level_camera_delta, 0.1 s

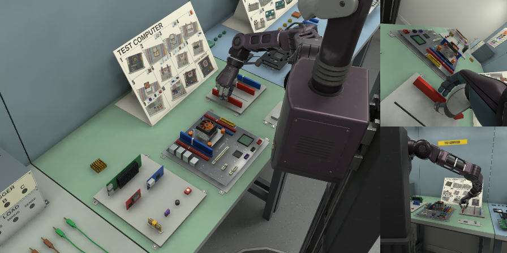R 145 1013 1143, 0 100 0, -61 -1 -80, 20, tips 13 23 104, 20 56 105, 5 56 105, -8 33 56, -18 32 50. Base. Camera 1043, 0 72 70, 100 0 0

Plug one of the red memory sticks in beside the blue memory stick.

R500500500500500500491t500504500i500495500m500495500l500500500 B500500500
